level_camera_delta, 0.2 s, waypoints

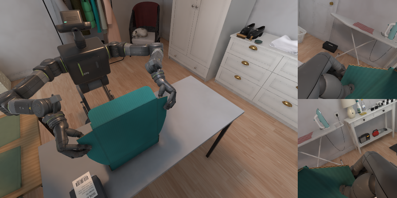R -235 502 250, 82 57 -5, -7 1 -100, 2, tips 14 33 125, 20 48 125, 4 52 124, -12 58 121, -27 49 109. L 65 502 452, -26 57 -78, -95 0 31, 1, tips 15 -37 124, 21 -51 125, 5 -56 126, -13 -64 122, -28 -49 109. Base. Camera 782, -1 71 71, 100 1 0

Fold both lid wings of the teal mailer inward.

R499500502500508500498t502513496i500498499m500498499r500499500l500500500 L498500502500492501499t503489497i499503499m500508496r501502500l500500500 B500500500
